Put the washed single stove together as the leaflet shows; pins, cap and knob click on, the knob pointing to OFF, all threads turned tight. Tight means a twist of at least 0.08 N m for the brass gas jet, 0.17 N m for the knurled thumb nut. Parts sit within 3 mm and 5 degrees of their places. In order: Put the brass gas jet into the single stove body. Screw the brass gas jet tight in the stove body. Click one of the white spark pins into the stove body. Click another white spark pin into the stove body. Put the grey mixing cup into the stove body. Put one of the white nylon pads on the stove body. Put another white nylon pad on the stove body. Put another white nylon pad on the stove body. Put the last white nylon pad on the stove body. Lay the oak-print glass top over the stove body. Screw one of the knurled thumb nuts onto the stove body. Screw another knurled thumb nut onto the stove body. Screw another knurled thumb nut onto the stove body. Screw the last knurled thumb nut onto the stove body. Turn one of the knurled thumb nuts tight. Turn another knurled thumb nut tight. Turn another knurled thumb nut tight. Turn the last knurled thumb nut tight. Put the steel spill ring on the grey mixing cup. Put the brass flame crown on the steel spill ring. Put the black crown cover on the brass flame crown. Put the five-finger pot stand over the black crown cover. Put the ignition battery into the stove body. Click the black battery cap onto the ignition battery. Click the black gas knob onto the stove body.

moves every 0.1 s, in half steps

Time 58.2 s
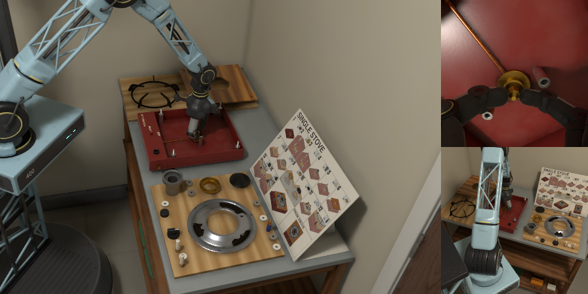C541 R501803615500600500537500593014t500479658i530620661m500517661r470624657e439643578

Rt500503497i500502498m500494496r500495504
Rt500507496i500498502m500490494r500493506
R498500498500512500500i500494505r500492506
R498500498500554500500t500507497i500493505m500489495r500492506
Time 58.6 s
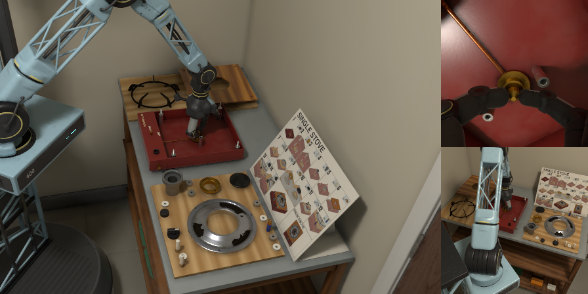C541 R501803615500600500546500589012t500480657i530616665m500516659r470617663e439643579

R500500498500592500500i500493505r500492506
R500500498500606500500i500495504r500492505
R498500498500606500500i500494504r500492505
R498500498500606500500i500496502r500492505e470508551
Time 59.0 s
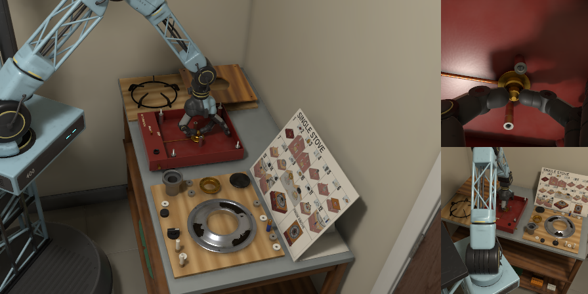C541 R502803615500600500595500530012t500481657i530607671m500516660r470607669e434643587

R498500500500606500500i500499501r500492505
R498500500500606500500r500492505
R498500498500604500500r500492504
R498500500500586500500
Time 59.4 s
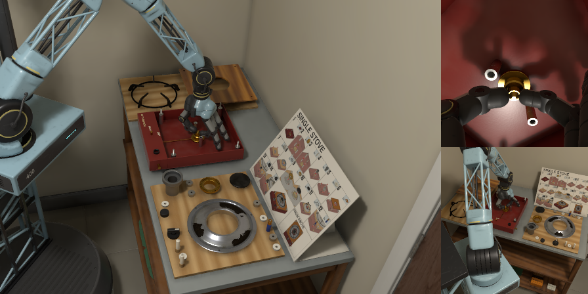C541 R502803615499600500588501453012t500481657i530606672m500516660r470598675e428645597

R498500500500546498500
Rr500498501
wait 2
Rt500503499i500501499m500493497
Rt500501500i500501500m500499500
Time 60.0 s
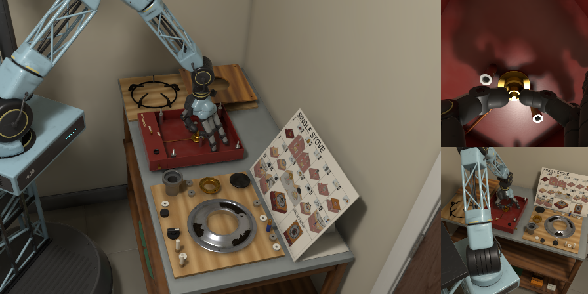C541 R502803615500600500582500442012t500481657i530606672m500516660r470595676e427646600

Rt500499500m500501500r500501500
Ri500501499
Rt500498500
Ri500499501m500500499
Rt500496500i500498502m500503500
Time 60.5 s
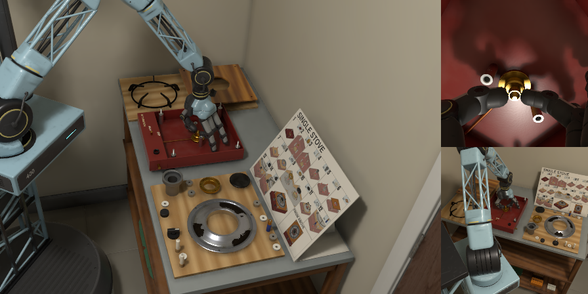C541 R501803615500600500582500443016t500479657i530606671m500518660r470596676e426646600

Rt500497500i500499501m500503500
Ri500501500m500503500
Ri500506496r500506496
R500500498500484500500i500512491r500515491
